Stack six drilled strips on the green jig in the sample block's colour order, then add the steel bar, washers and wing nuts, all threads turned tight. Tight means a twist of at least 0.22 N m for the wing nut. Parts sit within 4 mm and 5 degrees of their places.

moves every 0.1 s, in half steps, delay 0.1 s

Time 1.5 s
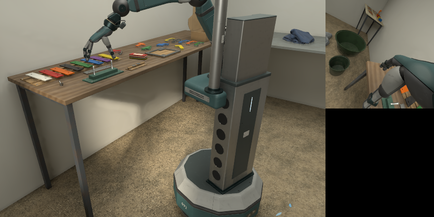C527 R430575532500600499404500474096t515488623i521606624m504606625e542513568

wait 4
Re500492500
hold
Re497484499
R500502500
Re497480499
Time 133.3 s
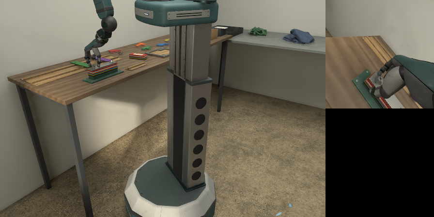C527 R410595575500600500409500542026t515517624i516573625m506543574e427455572

R554500502500508500500i499503500
R546500475500500500500i499500500
R524502454500490500500i499497500
R490502454500484500500
R461502465500484500500i502494500
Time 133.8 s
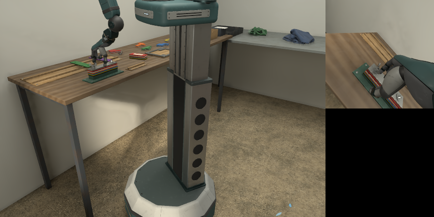C527 R418595572499600500410500543029t515517624i513580625m506543574e425457571

R449502495500492500500i502495500
R452502524500502500500i502498500
R482500544499510498500
R514500545499514498500i500503500
R529500528500510500500i499503500
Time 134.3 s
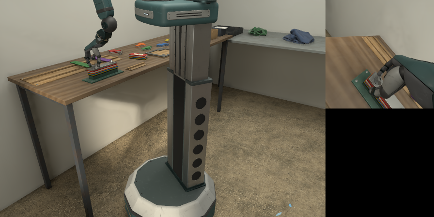C527 R410595575500600500410500543026t515517624i516572625m506543574e427455573

R529500510500506500500i499503500
R521500503i499501500
R511500501500502500500i499499500
R504500502
Ri499497499
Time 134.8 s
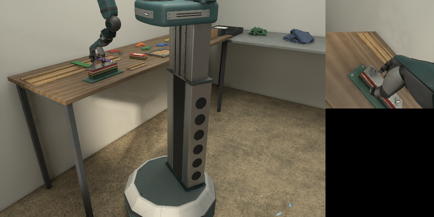C527 R415595577500600500412500547029t515517624i515579626m506543574e428456575

R503502497i499496499
R518502490
R532502479500498500500i500495500
R525502464500492500500
R504502455500486500500i501494500
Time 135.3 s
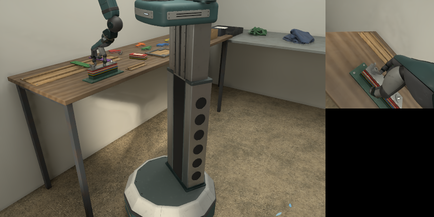C527 R418596576500600500411500546029t515517624i514579625m506543574e427457575

R479500463500486500500
R463500474500488500500i502495500
R453500497
R454500520500500500500
R471500537499508498500i500503501
